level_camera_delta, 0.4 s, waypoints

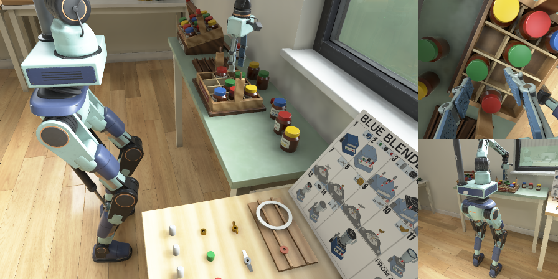R 130 471 1132, 0 100 0, -57 0 -82, 60. Base. Camera 1395, 3 60 80, 100 -4 0

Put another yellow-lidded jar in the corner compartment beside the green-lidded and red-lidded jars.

R500500500500500500500 B505503502
